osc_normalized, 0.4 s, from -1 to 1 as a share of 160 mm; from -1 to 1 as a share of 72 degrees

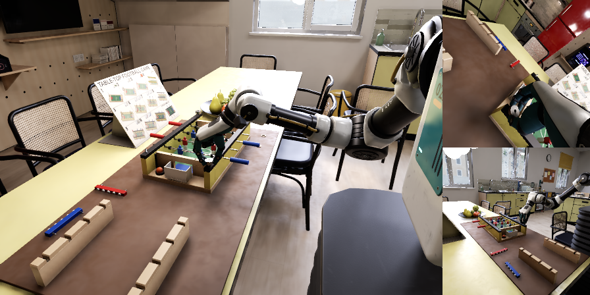R 472 -394 869, 4 -5 -100, 97 23 2, 15, tips 15 31 124, 25 61 125, 4 60 124, -10 43 56, -22 41 51. Base. Camera 206 313 1286, 27 -85 -45, -95 -31 0

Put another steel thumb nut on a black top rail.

[0.009, -0.008, 0.000, -0.003, 0.003, -0.584, 0.99, 0.000, 0.000, 0.000, 0.000, 0.000, 0.000, 0.002, 0.006, 0.001, 0.000, 0.000, 0.000, 0.000, 0.000, 0.000, 0.000, 0.000, 0.000]
